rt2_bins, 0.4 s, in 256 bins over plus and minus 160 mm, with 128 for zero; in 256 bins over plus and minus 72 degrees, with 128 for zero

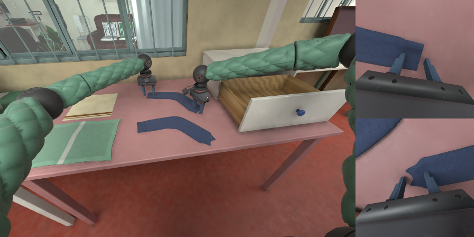R 760 -222 14, 1 0 -100, 91 42 1, 48. L 973 57 14, 0 -1 -100, 14 99 -1, 50. Base. Camera 145 -14 496, 75 -11 -66, -15 -99 0

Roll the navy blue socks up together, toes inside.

0 137 132 127 128 128 128 231 127 119 127 128 128 129 231 128 128 128
